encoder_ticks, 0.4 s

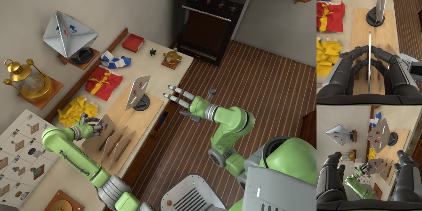R joints 0 -13 61 129 136 150 -74, 458 -128 382, 86 28 -44, -35 -32 -88, 126, tips 18 -74 147, 18 74 147, -18 74 147, -18 -74 147. L joints 16 34 31 56 97 -142 82, 663 202 187, 23 -58 -78, -91 -40 3, 0, tips 18 7 146, 18 -5 146, -18 -6 146, -18 7 146. Torso joints 703. Base. Camera 206 115 1028, 39 -23 -89, -58 -82 -4
2050,1897,2745,3520,3598,3750,1206,126,18,-74,147,18,74,147,-18,74,147,-18,-74,147,2231,2438,2395,2680,3152,432,2983,0,18,7,146,18,-5,146,-18,-6,146,-18,7,146,703,0,0,2048

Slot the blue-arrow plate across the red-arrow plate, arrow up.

2051,1897,2745,3521,3598,3750,1206,126,18,-74,147,18,74,147,-18,74,147,-18,-74,147,2229,2441,2402,2674,3158,426,2992,0,18,-24,125,18,37,112,-18,35,113,-18,-33,115,703,0,0,2048
